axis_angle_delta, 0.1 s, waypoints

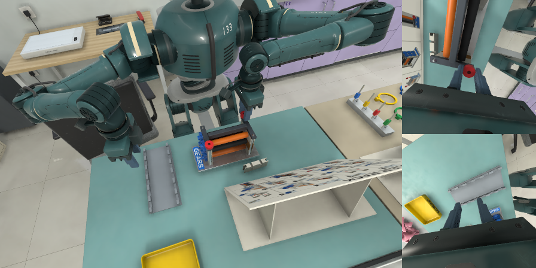R 353 -309 195, 0 0 -100, -97 25 0, 37. L 287 62 152, 0 0 -100, -100 4 0, 26. Base. Camera 690 -193 661, -59 14 -80, 32 95 -7

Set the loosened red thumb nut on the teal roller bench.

right position: 0.0 0.0 0.0; rotation: 0.67 0.29 -0.68 0.2
left position: 0.0 -0.1 0.0; rotation: 0.00 0.00 1.00 29.0; gripper: 2.3
base: 0.0 0.0 0.0
